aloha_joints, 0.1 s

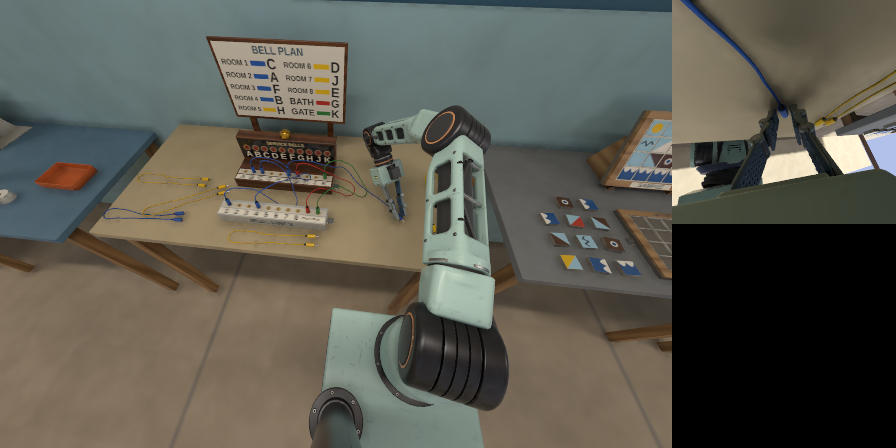R joints 8 73 33 65 134 -96 -7, 499 -23 24, -54 -42 -73, 62 -79 0, 23. Torso joints 404. Base. Camera -11 144 687, 54 7 -84, 13 -99 0
[0.147, 1.270, 0.578, 1.133, 2.332, -1.673, -0.119, 0.16, 0.404, 0.000, 0.000, 0.000]

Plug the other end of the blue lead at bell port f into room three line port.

[0.147, 1.270, 0.578, 1.133, 2.332, -1.674, -0.120, 0.00, 0.404, 0.000, 0.000, 0.000]
